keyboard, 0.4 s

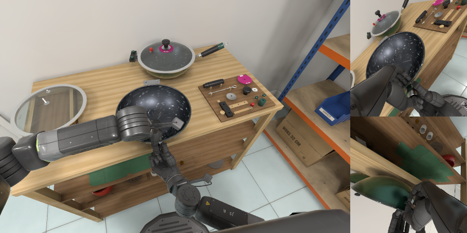R -56 560 315, -35 -41 84, -34 89 29, 2, tips 17 34 106, 19 58 108, 7 43 71, -10 41 63, -21 40 57. L -62 542 297, 10 97 -21, 0 -21 -98, 42, tips 15 -17 124, 21 -76 125, 4 -72 125, -12 -71 122, -27 -71 109. Base. Head -10 52. Camera 632, 0 79 61, 100 0 0

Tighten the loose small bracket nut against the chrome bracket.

R> x2 thumb -8 3 0 index 8 -4 0 middle 0 1 3 ring 0 0 2 little 1 0 3 L> x15
